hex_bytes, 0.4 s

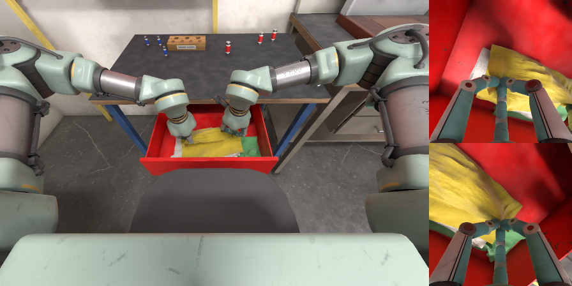R 71 460 370, 0 98 22, 97 -5 25, 3, tips 0 -10 145, 7 3 143, -9 5 144. L -110 466 348, 0 98 21, 50 -18 85, 0, tips 0 8 144, 8 -6 144, -6 -1 142. Base. Head 0 55. Camera 1185, -1 83 56, 100 1 0

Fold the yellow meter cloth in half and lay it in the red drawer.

6A77D88328676897FEFFF80080080080080080080080080075973E82C969735801FFF800800800800800800800800800800800800800800
